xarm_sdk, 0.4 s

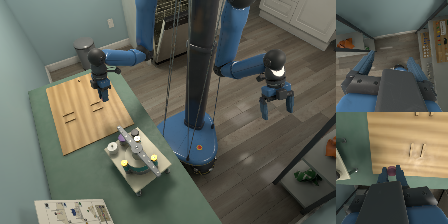R 475 -266 159, 17 -3 -99, -32 -95 -3, 25. L 254 497 237, 24 40 -88, 66 -73 -15, 94. Base. Camera 936 401 930, -53 -34 -78, -50 87 -4
right.set_servo_cartesian([475.1, -265.9, 159.3, -178.4, -9.6, -18.8])
right.set_gripper_position(224)
left.set_servo_cartesian([254.2, 496.7, 237.3, -170.5, -26.4, 37.9])
left.set_gripper_position(850)
base.move(0.0, 0.0, 0.0)

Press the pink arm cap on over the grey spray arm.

right.set_servo_cartesian([529.4, -167.6, 195.5, -174.2, -12.4, -19.9])
right.set_gripper_position(131)
left.set_servo_cartesian([254.4, 496.9, 237.2, -170.5, -26.4, 37.9])
base.move(0.1, -0.1, 0.0)
